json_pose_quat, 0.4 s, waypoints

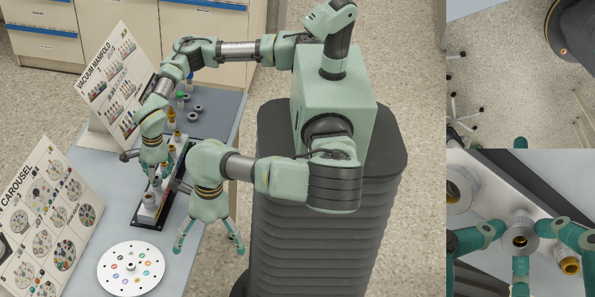R 498 -29 947, 0 0 -100, -9 -100 0, 31, tips 0 -25 146, 21 12 146, -20 11 145. L 326 360 1162, 0 0 -100, 0 -100 0, 142, tips 0 82 147, 71 -41 147, -71 -41 147. Base. Camera 298 1178 2190, 0 -73 -68, -100 -1 1
{"right": {"position": [0.498, -0.029, 0.947], "rotation": [0.001, -0.999, 0.045, 0.002], "gripper": 0.031, "thumb": [0.000, -0.025, 0.146], "index": [0.021, 0.012, 0.146], "middle": [-0.020, 0.011, 0.145]}, "left": {"position": [0.326, 0.360, 1.162], "rotation": [0.002, 1.000, 0.001, 0.000], "gripper": 0.142, "thumb": [0.000, 0.082, 0.147], "index": [0.071, -0.041, 0.147], "middle": [-0.071, -0.041, 0.147]}, "base": [0.000, 0.000, 0.000]}

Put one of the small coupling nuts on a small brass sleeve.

{"right": {"position": [0.499, -0.030, 0.945], "rotation": [0.001, -0.836, 0.548, 0.001], "gripper": 0.016, "thumb": [0.000, -0.016, 0.143], "index": [0.011, 0.007, 0.142], "middle": [-0.012, 0.007, 0.142]}, "left": {"rotation": [0.001, 1.000, 0.001, 0.000]}}
